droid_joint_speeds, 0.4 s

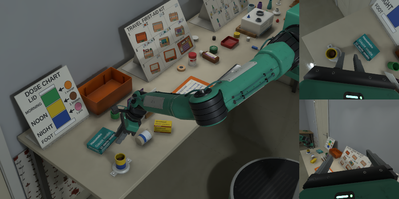R joints 24 40 -4 140 -114 55 -14, 501 -160 482, 66 75 -7, 73 -60 33, 110. L joints 26 89 -56 96 50 -52 -96, 473 712 108, 29 42 -86, 83 -56 0, 29. Torso joints 729. Base. Camera -461 1435 1319, 54 -53 -65, -70 -71 -1

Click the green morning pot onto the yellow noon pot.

[0.00, 0.00, 0.00, 0.00, 0.00, 0.00, 0.00, 0.00, 0.16, -0.31, 0.11, -0.07, -0.02, 0.08, -0.77, 0.48, 0.000, 0.000, 0.000, 0.000]
